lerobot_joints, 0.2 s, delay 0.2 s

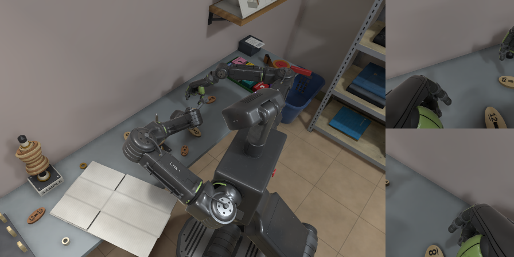R joints 59 93 -64 109 99 -44 20, 433 -388 75, -1 37 -93, 100 0 -1, 35, tips 15 12 124, 15 82 125, 6 43 75, -10 40 66, -22 39 60. L joints 113 0 -104 111 62 -62 123, 373 -176 122, -5 -36 -93, -99 15 -1, 33, tips 15 -14 125, 15 -80 126, 6 -44 74, -10 -40 66, -22 -39 60. Torso joints 294. Base. Camera -45 650 1123, 27 -61 -74, -88 -47 6
{"right_j1.pos": 58.6, "right_j2.pos": 93.3, "right_j3.pos": -63.9, "right_j4.pos": 109.4, "right_j5.pos": 99.3, "right_j6.pos": -43.6, "right_j7.pos": 19.7, "right_grip.pos": 37, "right_thumb_x.pos": 14.8, "right_thumb_y.pos": 12.4, "right_thumb_z.pos": 124.1, "right_index_x.pos": 15.1, "right_index_y.pos": 81.5, "right_index_z.pos": 125.4, "right_middle_x.pos": 6.2, "right_middle_y.pos": 43.5, "right_middle_z.pos": 74.6, "right_ring_x.pos": -9.9, "right_ring_y.pos": 40.0, "right_ring_z.pos": 66.4, "right_little_x.pos": -21.7, "right_little_y.pos": 38.9, "right_little_z.pos": 59.6, "left_j1.pos": 112.8, "left_j2.pos": -0.2, "left_j3.pos": -103.6, "left_j4.pos": 110.5, "left_j5.pos": 61.9, "left_j6.pos": -62.4, "left_j7.pos": 122.8, "left_grip.pos": 34, "left_thumb_x.pos": 15.2, "left_thumb_y.pos": -13.8, "left_thumb_z.pos": 124.6, "left_index_x.pos": 15.1, "left_index_y.pos": -79.6, "left_index_z.pos": 125.6, "left_middle_x.pos": 6.0, "left_middle_y.pos": -43.6, "left_middle_z.pos": 74.1, "left_ring_x.pos": -9.8, "left_ring_y.pos": -40.0, "left_ring_z.pos": 65.9, "left_little_x.pos": -21.7, "left_little_y.pos": -39.1, "left_little_z.pos": 59.5, "t1.pos": 293.9, "forward.pos": 0.0, "left.pos": 0.0, "turn_left.pos": 0.0}

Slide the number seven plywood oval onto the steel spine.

{"right_j1.pos": 58.7, "right_j2.pos": 93.3, "right_j3.pos": -63.8, "right_j4.pos": 109.4, "right_j5.pos": 99.3, "right_j6.pos": -43.8, "right_j7.pos": 19.8, "right_grip.pos": 37, "right_thumb_x.pos": 14.9, "right_thumb_y.pos": 12.4, "right_thumb_z.pos": 124.2, "right_index_x.pos": 15.2, "right_index_y.pos": 81.9, "right_index_z.pos": 125.4, "right_middle_x.pos": 5.9, "right_middle_y.pos": 43.5, "right_middle_z.pos": 74.6, "right_ring_x.pos": -9.9, "right_ring_y.pos": 40.0, "right_ring_z.pos": 66.5, "right_little_x.pos": -21.0, "right_little_y.pos": 38.9, "right_little_z.pos": 59.6, "left_j1.pos": 96.7, "left_j2.pos": -7.2, "left_j3.pos": -101.5, "left_j4.pos": 119.3, "left_j5.pos": 52.9, "left_j6.pos": -96.7, "left_j7.pos": 152.7, "left_grip.pos": 34, "left_thumb_x.pos": 15.2, "left_thumb_y.pos": -13.6, "left_thumb_z.pos": 124.6, "left_index_x.pos": 15.1, "left_index_y.pos": -79.8, "left_index_z.pos": 125.6, "left_middle_x.pos": 6.0, "left_middle_y.pos": -43.6, "left_middle_z.pos": 74.2, "left_ring_x.pos": -9.9, "left_ring_y.pos": -40.0, "left_ring_z.pos": 65.3, "left_little_x.pos": -21.2, "left_little_y.pos": -39.1, "left_little_z.pos": 58.9, "t1.pos": 292.5, "forward.pos": 0.0, "left.pos": 0.1, "turn_left.pos": 0.0}
